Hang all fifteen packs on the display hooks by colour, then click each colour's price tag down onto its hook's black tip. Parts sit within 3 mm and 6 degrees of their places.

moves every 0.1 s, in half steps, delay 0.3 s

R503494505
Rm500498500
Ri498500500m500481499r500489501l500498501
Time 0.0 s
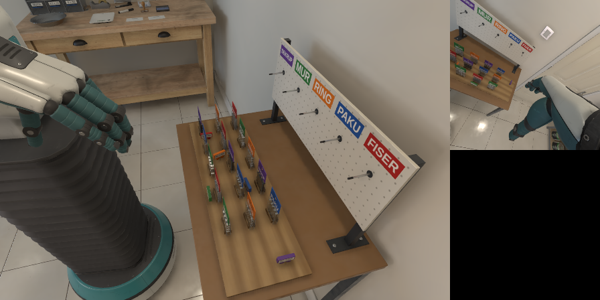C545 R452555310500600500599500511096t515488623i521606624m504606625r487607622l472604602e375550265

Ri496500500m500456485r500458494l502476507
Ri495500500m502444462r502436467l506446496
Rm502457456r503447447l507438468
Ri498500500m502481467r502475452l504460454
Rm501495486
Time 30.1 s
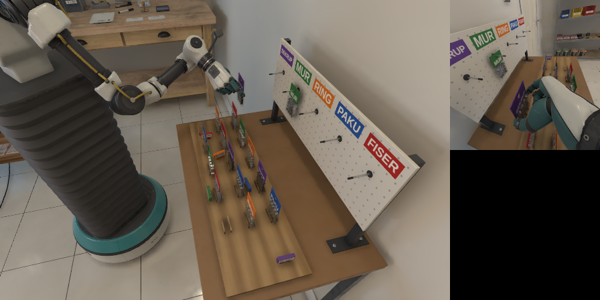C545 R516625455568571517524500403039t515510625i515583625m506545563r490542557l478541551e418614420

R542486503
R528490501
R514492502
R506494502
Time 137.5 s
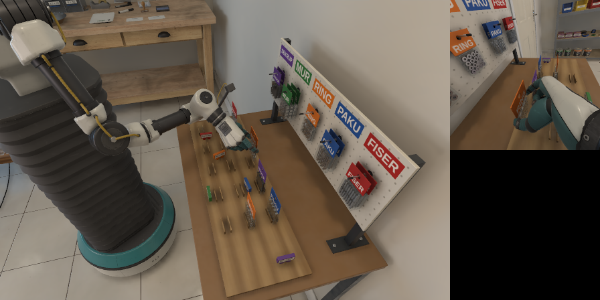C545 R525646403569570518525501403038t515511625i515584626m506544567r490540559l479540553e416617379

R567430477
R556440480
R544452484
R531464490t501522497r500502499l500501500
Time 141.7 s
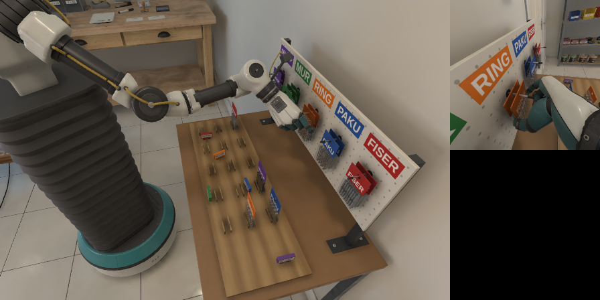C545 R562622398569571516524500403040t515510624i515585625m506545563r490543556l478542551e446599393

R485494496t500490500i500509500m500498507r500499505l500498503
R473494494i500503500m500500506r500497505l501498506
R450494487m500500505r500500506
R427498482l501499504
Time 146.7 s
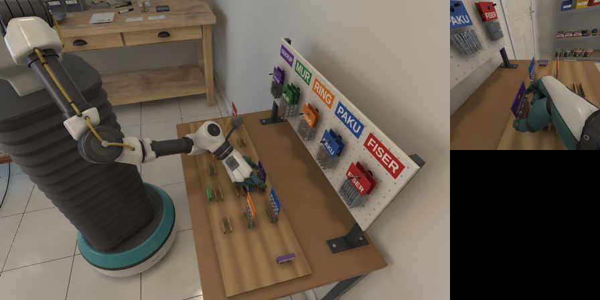C545 R529661377569571517524500403041t515508625i515585626m506544574r490540566l478539559e418610364

R499450504m500500497r500500497
R499432510m500500497r500500497l501501498
R500424528t502522497m500500497r500500497l500500498
R503428554
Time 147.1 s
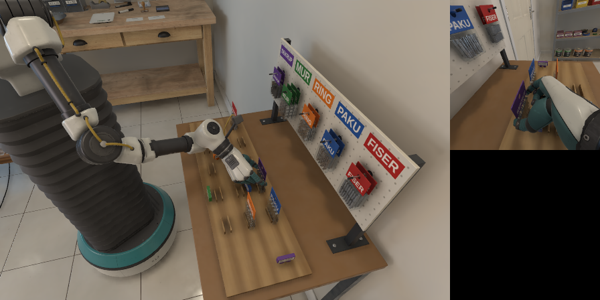C545 R529658377569571517524501403038t515510625i515583626m506544570r490540562l479539556e418609362

R505444580m500500497r500501497l500500498
R507454600
R507462610
R509460612m500501498r499501499l500501499
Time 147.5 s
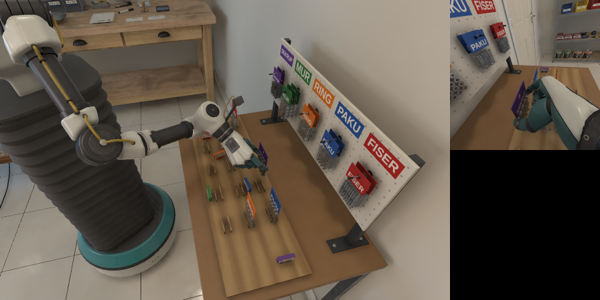C545 R529645384569570517524501403038t515510624i515583626m506544566r490540559l479540553e421606359

R509462610
R507462608
R505462608t502522497r500501499l500501499
R507460608
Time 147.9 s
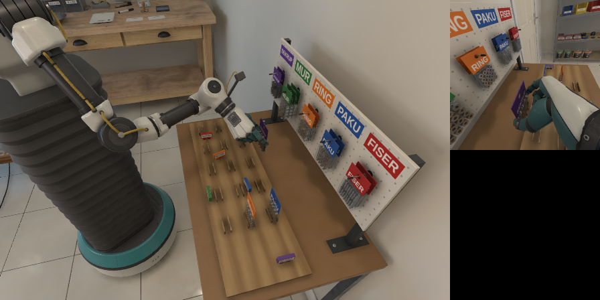C545 R531637405569571517524501403038t515510624i515583626m506544564r490541557l479540552e423614378

R507462610
R506462606
R504464600
R504464592
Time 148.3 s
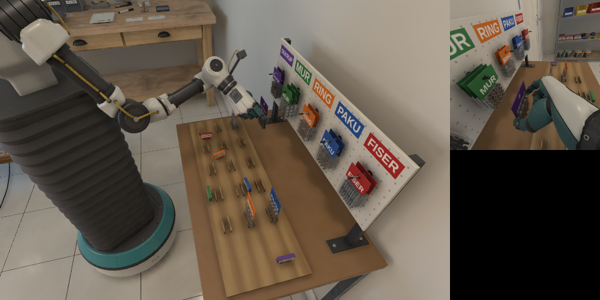C545 R533630427569571517524501403039t515510625i515583626m506545563r490542556l478542551e426615402

R502472576
R502476560
R500482542
R498486529500498498500
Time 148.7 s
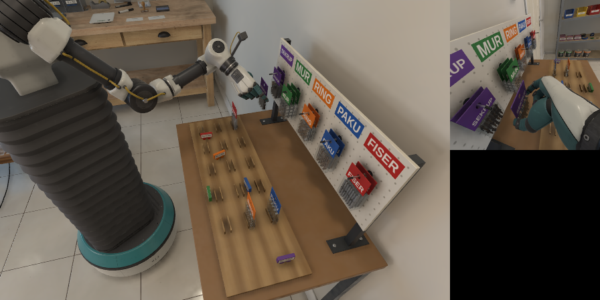C545 R534624447569571517523500403039t515510625i515583626m506545563r490542556l478542551e428611422

R498490518
R497492510
hold
R496496501
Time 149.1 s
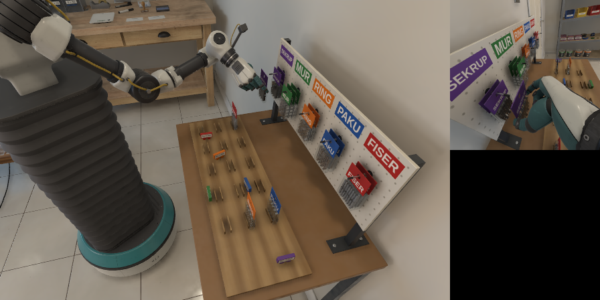C545 R535621455569571517524500403039t515510625i515583626m506545563r490542556l478542551e429607430

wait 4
R496496499
hold
hold
R496494499
hold
hold
R506496503500502502500
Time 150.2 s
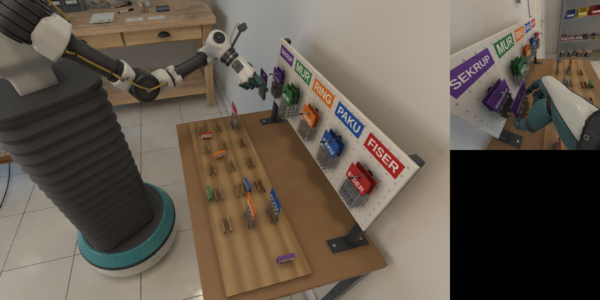C545 R535621456569570517524500403039t515510625i515583626m506545563r490542556l478542551e429606431

R517496506498502502500
R525494507
R525496507
R525496507
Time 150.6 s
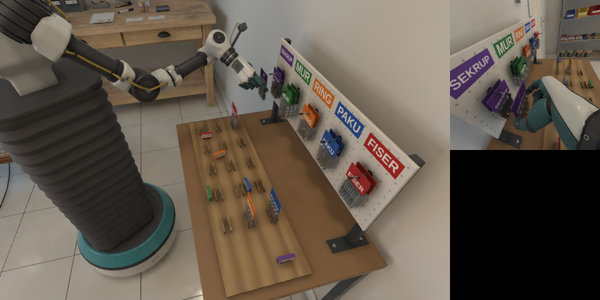C545 R535621456569571517524500403039t515510625i515583626m506545563r490542556l478542551e430606431

R523496507
R515496506
R508500503
hold
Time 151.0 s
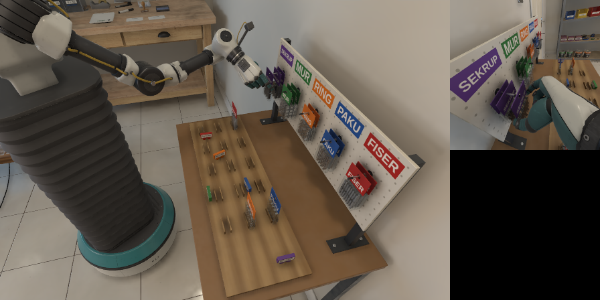C545 R541621457568571516523500403039t515510625i515583626m506545563r490542556l478542551e434601434

hold
hold
hold
Rt501517498i501483498r500501500
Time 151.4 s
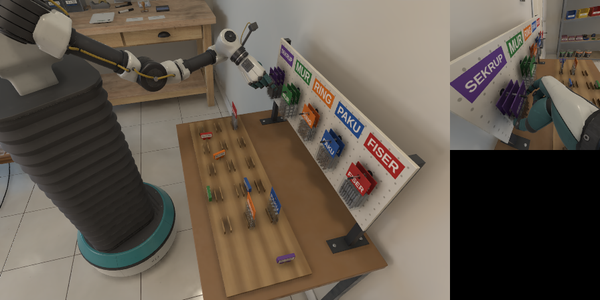C545 R544621458568571516523500403039t515510625i515583626m506545563r490542556l478542551e436598435

R496498501t500506500i500494500
Rt500499500i500501500r500499500
Rt500497500i500503500r500499500
Rt500495500i500505500
Rt500486500i500514500m500499505r500499504l500499504
R488496498t500488500i500512500m500498507l500499503
R475494495t500492500i500507500m500499509r500499507l501498506
R452494490t500499500m500500506l500500503
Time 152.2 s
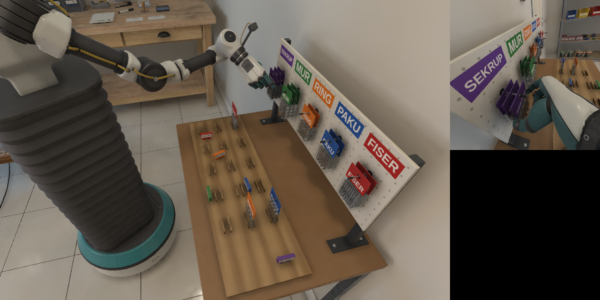C545 R543622458568571516523500403044t515507625i515587626m506545563r490542556l478542551e436598435

R433496485i500499500m500501504r500500504l500500503
R413508486r500500502l500500502
R400522489r500500502
R397542502m500500501r500500502
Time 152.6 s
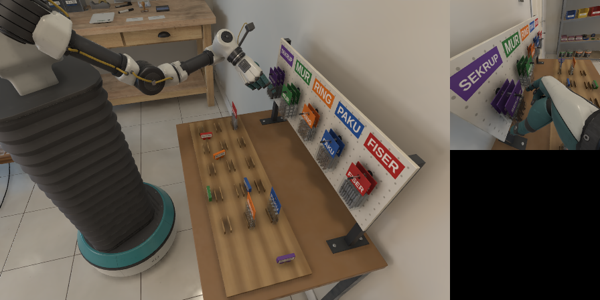C545 R539621457568571516524500403060t515496625i515598626m506543572r490540563l478540556e433602433

R404552509l500500501
R415556514
R427552512
R439544512l501499501
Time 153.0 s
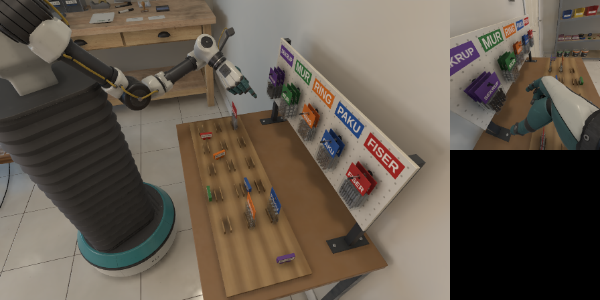C545 R521626455568571517524500403059t515496625i515597626m506544574r490540565l478540558e418614429

R451534509
R463524507
R472516504
R482508504
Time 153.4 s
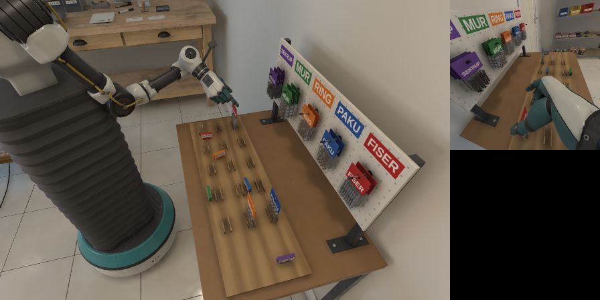C545 R506637457568571516523500403059t515496625i515597626m506544574r490541566l478540559e405619428

R490504503500498498500
R494500501
R496498501
hold
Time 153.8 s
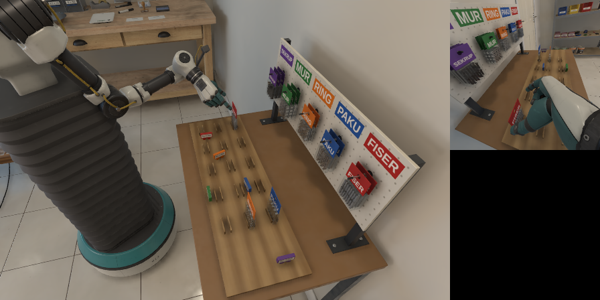C545 R500641458568571516523500403059t515496625i515597626m506544574r490540566l479539560e399621428

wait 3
R498496502
hold
hold
R498498500
hold
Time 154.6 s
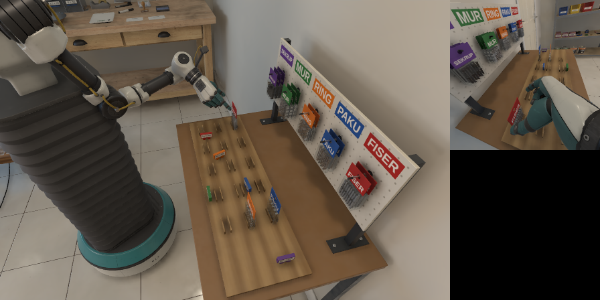C545 R500641459569571517524500403059t515496625i515597626m506544574r490540566l479539560e398621428

hold
R502506500
R508520501502502500500
R517542504
R525558507
R525564507
R523556507
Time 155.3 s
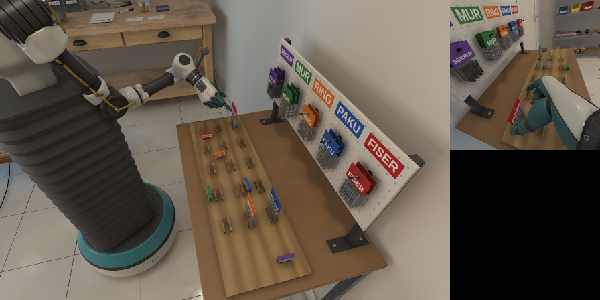C545 R501644459569571517524500403059t515496625i515597626m506544574r490540566l479539560e399621427

R517544504
R510530503
R504518501
R500508502
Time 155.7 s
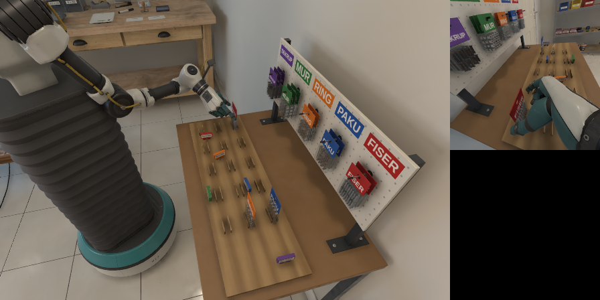C545 R506656460569571517523500403059t515496625i515597626m506544574r490540566l479539560e405619428

hold
hold
R498496500
hold
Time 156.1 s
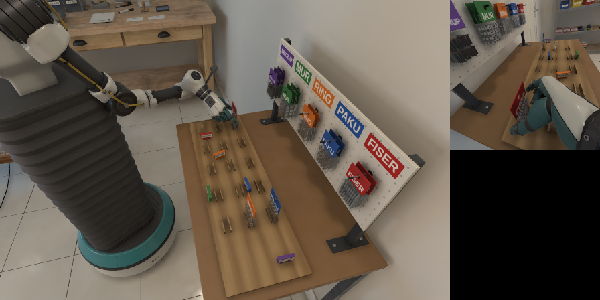C545 R508661460569570517523500403059t515496625i515597626m506544574r490540566l479539560e407618429

hold
R498498500t500510500i500489500
hold
R498498500t500510499i500490499
Rt500509499i500491499
Rt500503500i500496500
Rt499500500i500499500
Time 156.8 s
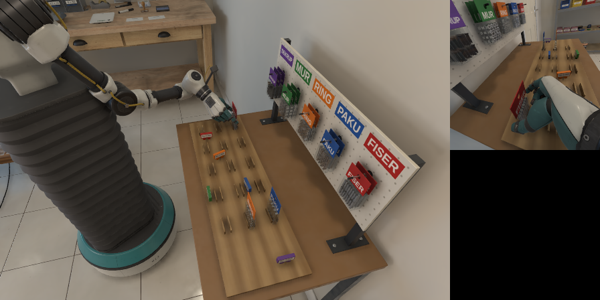C545 R508662460569571517524500403048t515503625i515589626m506544574r490540566l479539560e407618429

Rt500508500i501491500m500500499r500500499l500500499
R498494500t501517499i502483499m500500497r500500497l500500497
R498486500t502523497i502478497l501500497
R496472501m500500497r500500497
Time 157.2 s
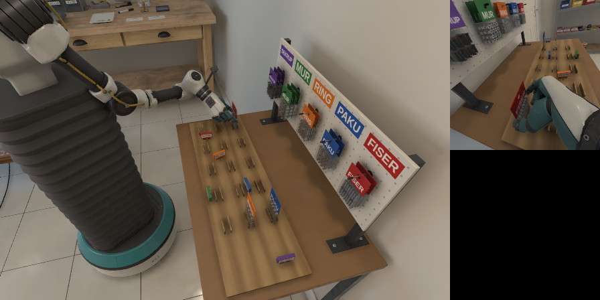C545 R508662460569571517524500403042t515507624i515584625m506544574r490540566l479539560e407618429

R498448498t502524497i502478497m500500497r500500497l501501497
R501428492498498500500m500500497
R512422470t501523497m500500497r500500497
R521432447500496500500m500500497r500500497l500500498
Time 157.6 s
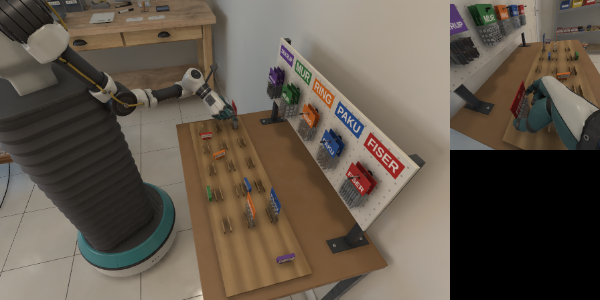C545 R508658460569571517524500403039t515510624i515583625m506544571r490540563l479539557e407618429

R534446421500496500500
R542454406500494500500t502523497m500500497r500501497l500500498
R547460397500494500500
R547462399500494500500m500500497l500501499
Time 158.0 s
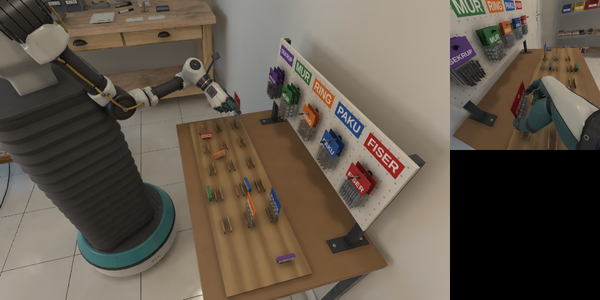C545 R511645453568571518526500403039t515510624i516583625m506544567r490540559l479540554e407620425

R547462399500494500500m500501498r499501499l500501499
R545462401498494500500
R545460399498494498500
R545460399500494498500r500501499l500501499
